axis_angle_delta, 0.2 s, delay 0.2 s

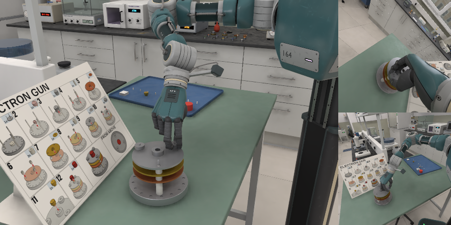R 475 1 119, 0 2 -100, 66 75 1, 13, tips 11 30 123, 25 55 125, 4 61 126, -10 43 55, -22 42 51. Base. Camera 805 635 523, -40 -82 -41, -90 44 -1

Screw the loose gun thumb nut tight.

position: -0.1 0.0 0.1; rotation: -0.11 0.09 -0.99 2.8; gripper: 0.0; thumb: 1.1 2.7 -1.1; index: -0.5 -1.3 -0.6; middle: 0.1 -1.8 -1.0; ring: 0.0 0.0 0.0; little: 0.0 0.0 0.0
base: 0.0 0.0 0.0
